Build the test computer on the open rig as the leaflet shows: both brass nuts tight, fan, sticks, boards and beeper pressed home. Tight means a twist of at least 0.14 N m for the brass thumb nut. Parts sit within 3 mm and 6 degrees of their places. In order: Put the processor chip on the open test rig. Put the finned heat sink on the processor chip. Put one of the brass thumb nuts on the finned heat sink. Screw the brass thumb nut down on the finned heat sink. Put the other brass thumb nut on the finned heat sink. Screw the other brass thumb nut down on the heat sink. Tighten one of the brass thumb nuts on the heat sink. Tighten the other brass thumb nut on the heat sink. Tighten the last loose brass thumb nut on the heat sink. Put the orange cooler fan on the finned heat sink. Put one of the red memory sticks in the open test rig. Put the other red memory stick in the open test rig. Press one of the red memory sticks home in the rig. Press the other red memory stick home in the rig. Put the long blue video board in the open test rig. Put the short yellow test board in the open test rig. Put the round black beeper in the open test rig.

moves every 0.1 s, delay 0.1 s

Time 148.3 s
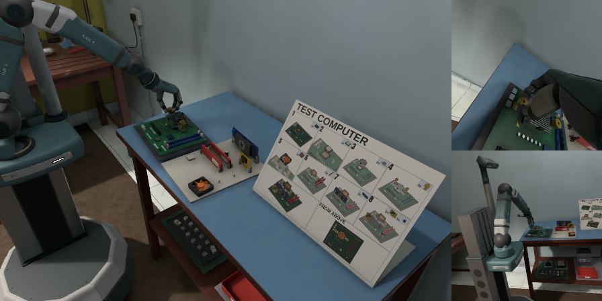C536 R445667543497600507593500537012t514532624i521561625m504558624e358563493

R501500499506508501500t501500500i499500500m500500501
Rt501498500i500502500m500502500
Rt501496500i500504500m500505500
R500501500t501496500i500506500m500508500
Rt501496500i500504500m500507501
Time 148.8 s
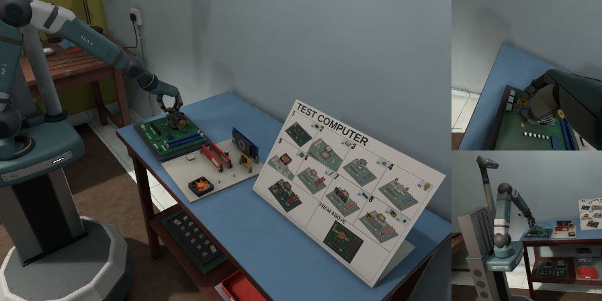C536 R445666543496598518597500523018t514529624i521564625m504560624e357562493

Rt501498500
hold
R499501501495493499500
R499501503486479495500
R498501505480469491500
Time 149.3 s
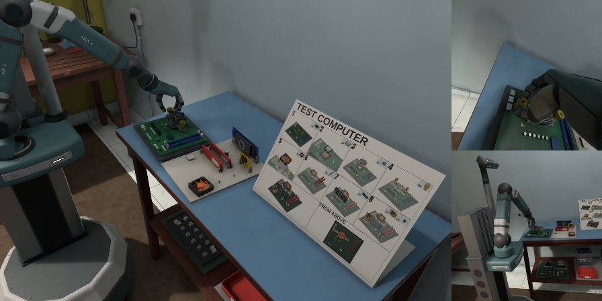C536 R445666543496599515596500526026t515526624i521568625m504567625e357562493

R497501504479466488500
R496501503480465485500
R495502503481465481500
R496502502485473484500t500506500i500495500m500495500
R498502500493487492500
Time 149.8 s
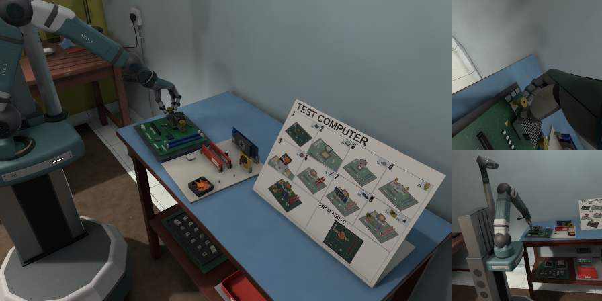C536 R445666544527594481560499580026t515526624i521568625m504567625e356562494

R499502500498497498500i500495500m500495500
Rt500502500i500497500m500495500
R500501500500500500500t500499500i500499500m500495500
R500501500m500495500
Rt501510497i500493498m500498499
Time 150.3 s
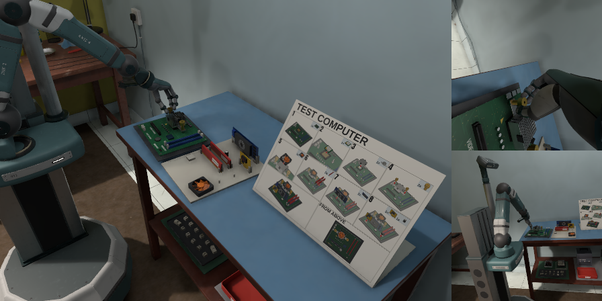C536 R445666544532592479554500584017t515529625i521563626m504559626e356562494

Rt502520494i499487496m501496498
Rt502520494i499487496m501496497
Rm501495497
R500501500503505503500i500487496
R502500500507513509500t502519493m500494497
R503500499510518512500t503521493i499486495
R503500498511520512500t504524491i498485494m500493497
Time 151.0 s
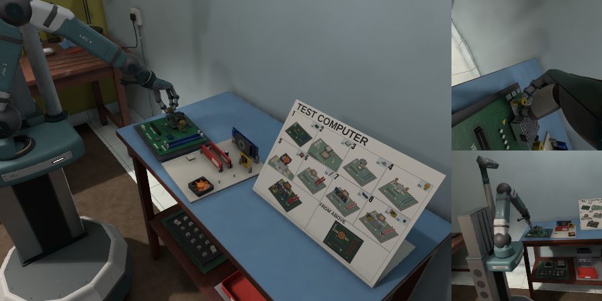C536 R445667544522596482564500577014t514532624i522561625m504559625e356562494

R503500498511521511500t505526490i498484494m500493497
R503500497512521510500t505523492i499485495m500494498
R503500497512521508500t504518494i500488496m500496498
R502501497513521507500t504521493i500486495m501496499
R502501498510516505500t504523491i499485494m501495498
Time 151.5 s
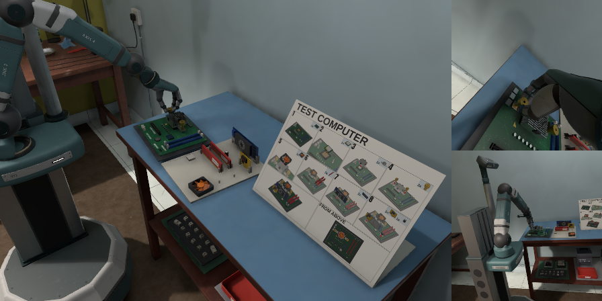C536 R445667544500600499588500547012t514532624i522561626m504558624e358563494

R501500499505508502500t505525490i498483493m501494498
R501501499t505525490
hold
hold
R501500499506508502500
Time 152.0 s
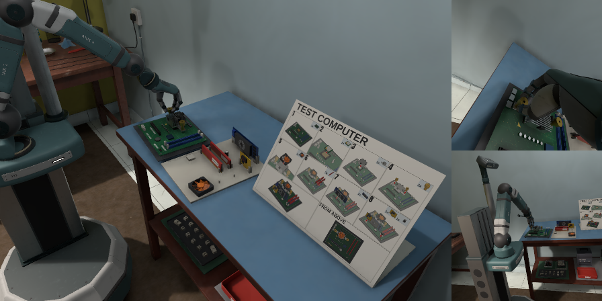C536 R445667543497600507593500537012t515533624i522561625m504558624e358563493

R501501498511516503500
R501501498508512502500
R501500499503504501500
hold
hold
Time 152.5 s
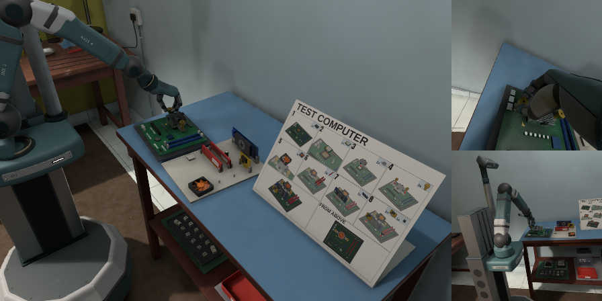C536 R445667543496598517597500523012t516533624i522561625m504557624e357562493

Rt502513496i499491497m500498499
Rt499500500i500499500m500500501
Rt500498500i500502500m500502500
R500501500500500500500t500497500i500504500m500505500
Rt500496499i500506499m500508500
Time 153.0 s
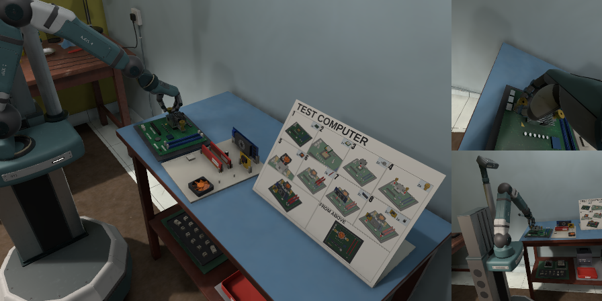C536 R445666543496598517597500523016t516529625i522563626m504558624e357562493

R500501500t499496500m500508501
Rm500505501
Rt500499500i499501500
hold
Rt500501500
hold
Ri500499500m500501501
hold
R499501501495492498500m500501501
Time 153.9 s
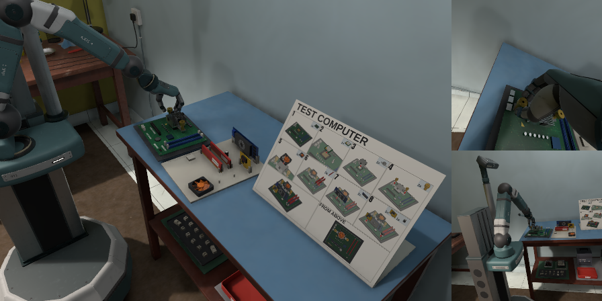C536 R445666543496598517597500523026t515526624i521568625m504567625e358562493

R499501503486479495500
R498501505480469491500
R497501504479466488500m500500499
R496502503480465485500
R495502503481465481500
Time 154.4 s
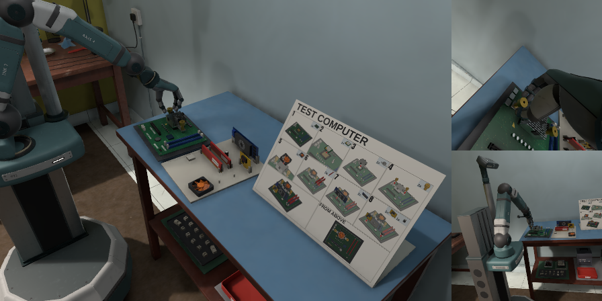C536 R445666543509599489577500563026t515526624i521567625m504568625e357562494

R496502502486473483500t500505500i500496500m500495500
R497502501493487491500
R499502500t500505500
Rt500504500i500501500m500495500
Rt500499500m500495500
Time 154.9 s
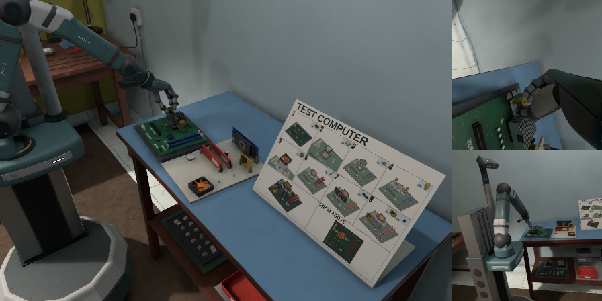C536 R445667544533592479554500584018t515530625i521564625m504563625e356562494

Rt500499500m500495500
Rt500506498i500497499m500499499
Rt501516496i500491498m500497498
Rt501516495i500491498m500497498
Rt501513496i500493498
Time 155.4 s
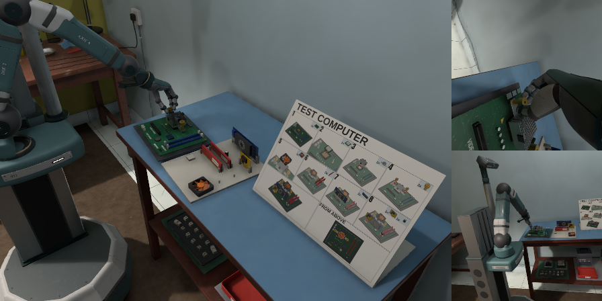C536 R444667544532592479555500584014t516533624i521563625m504560625e356562494

R501500500502504503500t501515496i499492498m501495498
R502500500506512509500t501517494i499490497m501494497
R503500500510519512500
R503500499511521512500m500495498
R503500498511521511500t503520493i500490496m500495498
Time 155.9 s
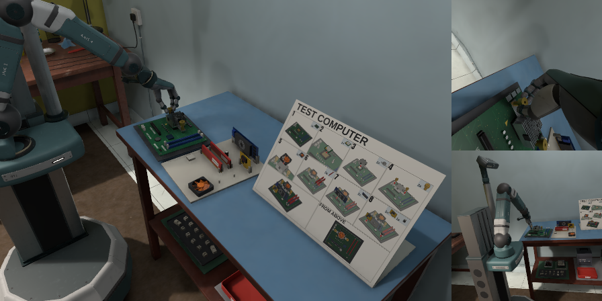C536 R445667544516597484570500572013t514532624i521562625m504559624e357562494

R503500498512521509500t504523492i499488496m500494498
R502500497512521508500t505525490i499486495m500493497
R502500497513521507500
R502500497513521506500
R502500497514521505500m501495498
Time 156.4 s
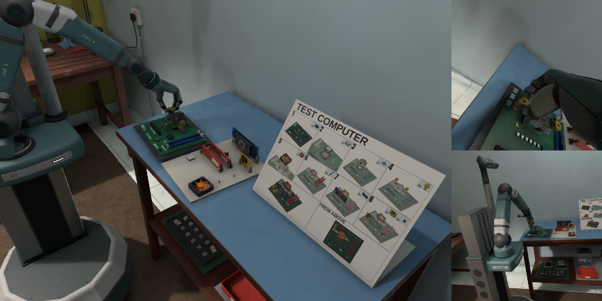C536 R445667543498600504592500540012t515533624i521562625m504558624e358563494

R502500498511516503500
R501500499506508501500
hold
R501500500
hold
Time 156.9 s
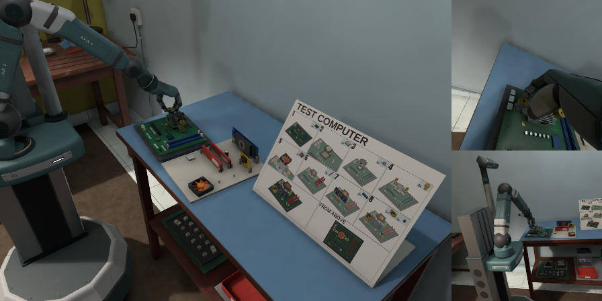C536 R445667543496598518597500522012t516533624i521562625m504558624e357562493

Rt501513496i499492497m500498499
Rt499500500i500499500m500500501
Rt500498500i500502500m500502500
Rt500497500i500504500m500505500
Rt500497500i500505500m500505500
Ri500503500
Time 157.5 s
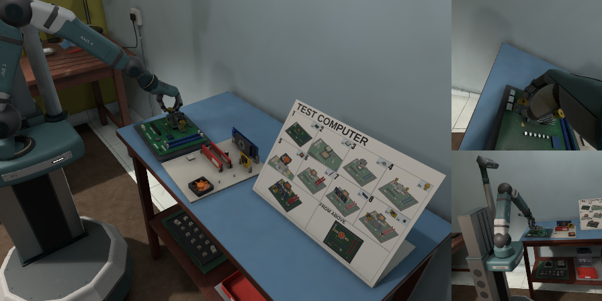C536 R445666543496598518597500522018t516530625i521565625m504560624e357562493

Ri500499500
Rt500498500i500499500m500503501
Rt499498500m500503501
Rm500503501
hold
Ri500501500
Rm500501500
R500497500t500499500i500502500m500502500
